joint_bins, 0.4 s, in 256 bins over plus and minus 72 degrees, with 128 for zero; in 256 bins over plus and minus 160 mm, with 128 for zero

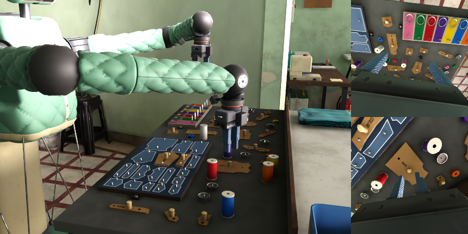R joints 95 24 -100 83 -85 82 -102, 883 -32 870, 0 0 -100, 34 94 0, 30. L joints 102 67 -88 120 100 -99 54, 643 354 1028, 0 0 -100, 0 100 0, 110. Torso joints 561. Camera 1152 -1035 1250, -40 88 -27, 91 41 -1

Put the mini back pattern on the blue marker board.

124 128 127 128 125 125 128 71 128 128 128 128 128 128 128 255 128
